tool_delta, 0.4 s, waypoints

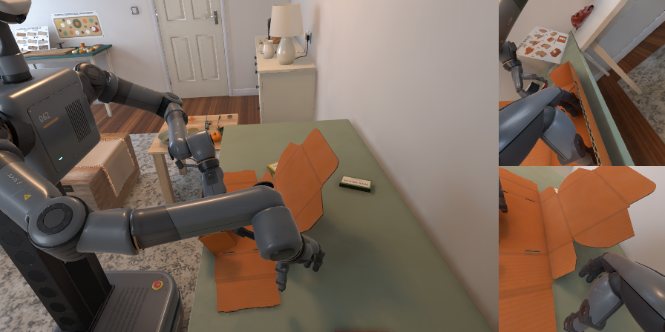R 65 572 449, -6 100 -5, 63 8 77, 73, tips 17 2 124, 28 91 125, 6 92 125, -17 92 121. L -124 606 705, 23 97 2, -18 2 98, 73, tips 17 -2 124, 28 -92 124, 6 -91 124, -17 -92 121. Base. Camera 1406, -3 53 85, 100 6 0

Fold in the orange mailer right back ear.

R533507525500499501499t500500500i500501500m500500500r500499500 L502502507497501501501t500499500i500499500m500500500r500500500 B500500500
